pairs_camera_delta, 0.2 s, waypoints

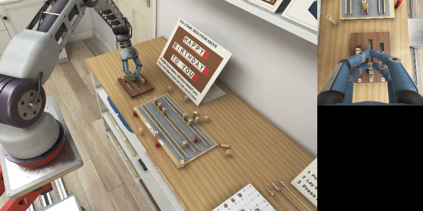R -130 -164 1223, 23 90 38, -85 37 -38, 0, tips 18 -6 145, 18 5 145, -18 11 147, -18 -12 147. Base. Camera 834, 1 -70 -72

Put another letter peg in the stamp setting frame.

position x=+0 y=+2 z=+1 rotation rx=+0.1 ry=+0.0 rz=+0.0 grip=+1 thumb thumb_x=+0 thumb_y=+10 thumb_z=-5 index index_x=+0 index_y=-16 index_z=-9 middle middle_x=+0 middle_y=-21 middle_z=-10 ring ring_x=+0 ring_y=+21 ring_z=-10
